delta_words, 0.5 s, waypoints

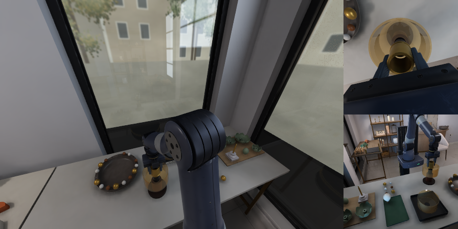R -91 587 402, 1 100 1, 95 -2 31, 51. Base. Camera 775, 0 50 87, 100 0 0

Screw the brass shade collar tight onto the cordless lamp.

R down 8 close 5 B500500500
